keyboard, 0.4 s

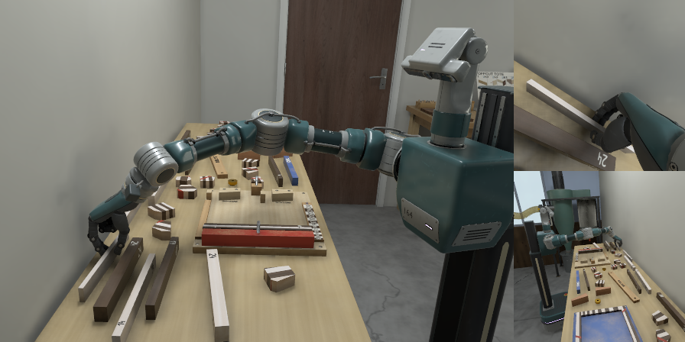R -306 466 831, 0 100 0, -100 0 4, 13, tips 15 32 124, 24 60 126, 6 60 125, -10 41 66, -22 39 59. Base. Camera 1316, 1 32 95, 100 -3 0

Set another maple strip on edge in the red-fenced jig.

> f2 s1 x13 thumb 0 1 0 index 0 -5 0 middle 0 -4 0
